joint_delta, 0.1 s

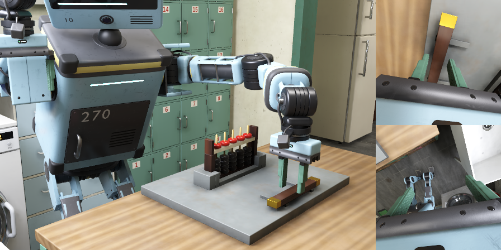R joints 31 128 31 127 139 -89 47, 314 -296 300, 0 0 -100, 0 -100 0, 110. L joints 125 24 -103 56 -79 84 -48, 664 230 63, 0 -1 -100, -98 -20 0, 40. Torso joints 374. Base. Camera 1325 -510 476, -81 53 -26, 55 84 1

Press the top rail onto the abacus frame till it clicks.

L486500498500495487501500 B500500500
